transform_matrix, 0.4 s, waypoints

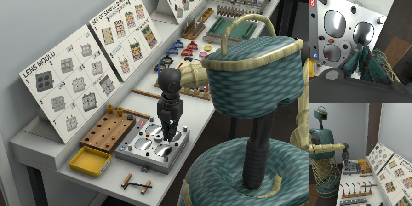R 637 -129 98, 0 0 -100, -79 -61 0, 4. Base. Camera -404 477 1115, 72 -37 -59, -47 -88 -1
matrix: 0.610 -0.792 -0.004 0.637 -0.792 -0.610 -0.001 -0.129 -0.002 0.004 -1.000 0.098; gripper: 0.004
base: 0.000 0.000 0.000

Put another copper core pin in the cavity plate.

matrix: 0.610 -0.792 -0.004 0.637 -0.792 -0.610 0.000 -0.129 -0.002 0.004 -1.000 0.087; gripper: 0.000
